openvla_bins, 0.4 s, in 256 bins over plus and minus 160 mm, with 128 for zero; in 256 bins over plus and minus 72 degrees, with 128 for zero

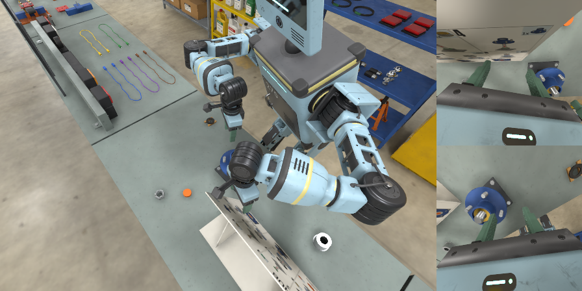R 45 -50 922, -1 61 79, -25 -77 59, 56. L 68 162 736, 1 61 80, -38 -73 56, 76. Base. Camera 882, 0 -60 -80

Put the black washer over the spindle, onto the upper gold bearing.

101 86 188 128 140 143 129 128 128 128 128 128 128 176 128 128 128
